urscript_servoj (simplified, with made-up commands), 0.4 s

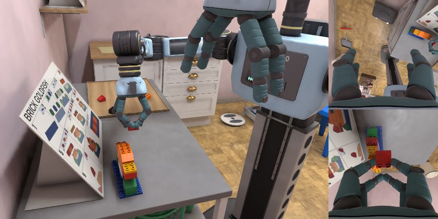R joints 80 42 -68 93 -91 90 71, 531 -144 166, 9 27 -96, -93 37 1, 25, tips 19 -20 130, 19 21 131, -19 6 126, -19 -5 126. L joints 127 6 -113 26 -57 115 -69, 560 164 406, 0 0 -100, 0 -100 0, 112, tips 19 66 131, 19 -66 131, -19 -66 131, -19 66 131. Torso joints 679. Base. Camera 837 367 511, -56 -69 -45, -79 61 4
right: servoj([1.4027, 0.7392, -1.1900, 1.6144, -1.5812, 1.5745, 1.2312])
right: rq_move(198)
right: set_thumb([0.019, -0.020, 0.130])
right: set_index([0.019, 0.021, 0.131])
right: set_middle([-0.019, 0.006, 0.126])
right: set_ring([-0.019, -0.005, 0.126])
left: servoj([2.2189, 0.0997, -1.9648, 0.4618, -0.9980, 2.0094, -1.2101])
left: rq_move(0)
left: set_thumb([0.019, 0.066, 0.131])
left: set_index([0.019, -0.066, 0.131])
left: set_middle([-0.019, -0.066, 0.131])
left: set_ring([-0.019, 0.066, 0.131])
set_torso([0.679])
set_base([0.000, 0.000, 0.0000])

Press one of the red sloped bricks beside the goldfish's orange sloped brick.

right: servoj([1.4476, 0.3478, -1.2531, 1.1649, -1.6652, 1.5043, 1.1225])
right: rq_move(232)
right: set_thumb([0.019, 0.002, 0.122])
right: set_index([0.019, -0.013, 0.114])
right: set_middle([-0.019, -0.009, 0.117])
right: set_ring([-0.019, 0.009, 0.117])
left: servoj([2.2205, 0.1007, -1.9639, 0.4649, -0.9967, 2.0104, -1.2073])
set_base([0.000, 0.000, -0.0003])
